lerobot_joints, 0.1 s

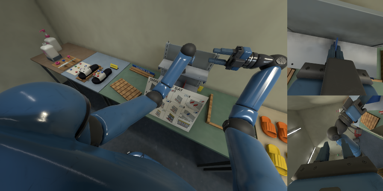R joints 6 59 70 93 -100 -142, 662 -55 493, -6 100 -6, 3 -6 -100, 40. L joints -15 56 73 -10 -88 12, 801 66 326, 67 0 -74, 0 -100 0, 7. Torso joints 627. Base. Camera 97 36 746, 54 29 -79, 48 -88 0
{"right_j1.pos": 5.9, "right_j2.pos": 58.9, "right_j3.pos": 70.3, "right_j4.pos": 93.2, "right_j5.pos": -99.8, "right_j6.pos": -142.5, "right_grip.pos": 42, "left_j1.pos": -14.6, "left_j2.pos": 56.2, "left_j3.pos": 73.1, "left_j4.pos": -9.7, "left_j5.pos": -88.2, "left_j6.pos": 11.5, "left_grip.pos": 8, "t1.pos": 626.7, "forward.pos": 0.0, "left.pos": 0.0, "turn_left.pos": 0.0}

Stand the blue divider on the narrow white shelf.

{"right_j1.pos": 5.9, "right_j2.pos": 59.0, "right_j3.pos": 70.2, "right_j4.pos": 93.2, "right_j5.pos": -99.8, "right_j6.pos": -142.6, "right_grip.pos": 42, "left_j1.pos": -14.6, "left_j2.pos": 56.0, "left_j3.pos": 72.9, "left_j4.pos": -9.6, "left_j5.pos": -87.8, "left_j6.pos": 11.6, "left_grip.pos": 0, "t1.pos": 626.7, "forward.pos": -0.1, "left.pos": -0.1, "turn_left.pos": 0.0}
